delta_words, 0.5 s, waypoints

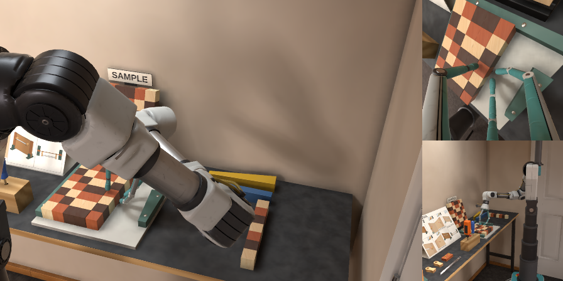R -239 834 1036, -40 91 12, 87 42 -25, 38, tips 0 -45 200, 13 7 200, -13 8 199. Base. Camera 878, 1 53 85, 100 -2 0

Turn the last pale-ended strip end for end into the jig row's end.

R right 3 up 21 near 1 ccw 1 open 1t500500500i500500500m500500500 B500500500
